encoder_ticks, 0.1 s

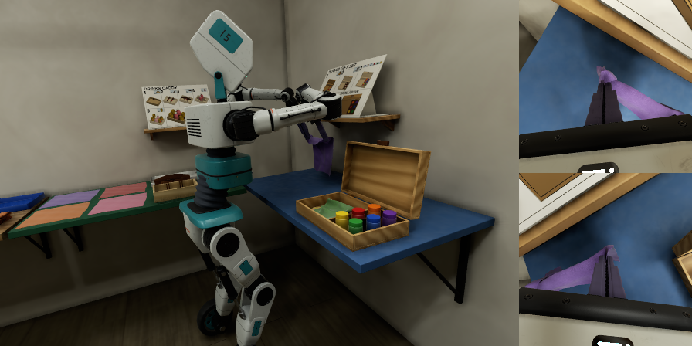R joints 97 25 -79 95 -109 97 -68, 564 -101 1063, 45 -7 -89, -65 -71 -27, 2. L joints 119 21 -109 88 -85 68 -87, 589 65 1062, 44 -8 -89, 39 -88 27, 2. Torso joints 356. Base. Camera -398 -1081 1234, 49 84 -23, 85 -51 -8
3156,2331,1148,3127,809,3156,1276,2,3400,2290,803,3047,1083,2818,1059,2,356,0,0,2048

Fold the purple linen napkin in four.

3157,2326,1145,3122,808,3163,1279,0,3401,2287,802,3045,1080,2821,1045,0,356,0,0,2048
